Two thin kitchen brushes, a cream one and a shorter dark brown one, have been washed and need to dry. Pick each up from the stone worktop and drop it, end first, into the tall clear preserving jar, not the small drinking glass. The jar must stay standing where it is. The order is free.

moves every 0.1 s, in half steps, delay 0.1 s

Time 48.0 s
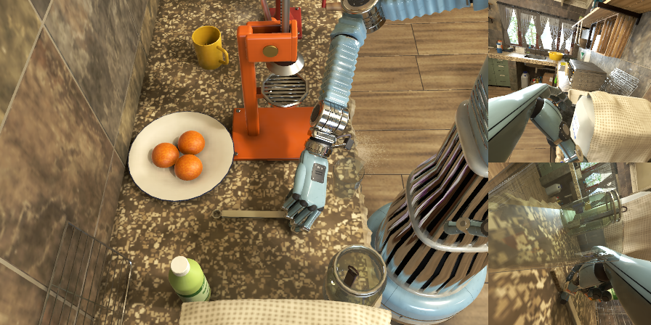C557 R511744361446584499502500400007t517566627i516610627m507569581r491563571l480561562e556682467 L560644292426567504497491600108t516477626i525345627m507345627r489344622l472344603e640637279

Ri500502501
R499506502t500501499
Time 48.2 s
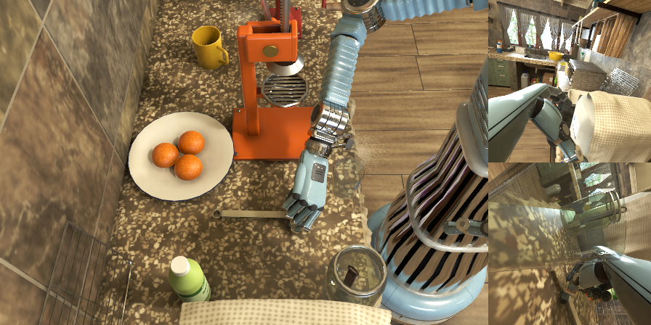C557 R511744361445584499502500400006t517567627i516610627m507569581r491563571l480561562e556682467 L560644292426567504497491600108t516477626i525345627m507345627r489344622l472344603e640637279

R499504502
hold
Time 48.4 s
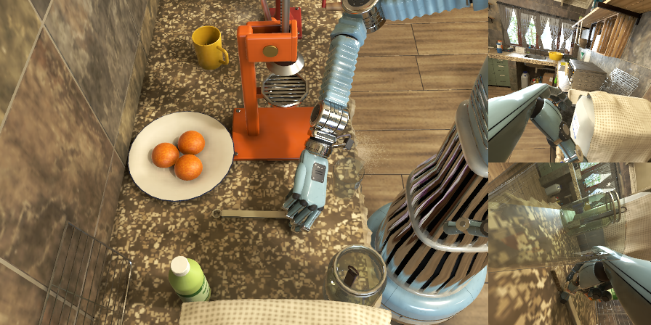C557 R511744361446584499502500400006t517567627i516610627m507569581r491563571l480561562e556682467 L560644292426567504497491600108t516477626i525345627m507345627r489344622l472344603e640637279

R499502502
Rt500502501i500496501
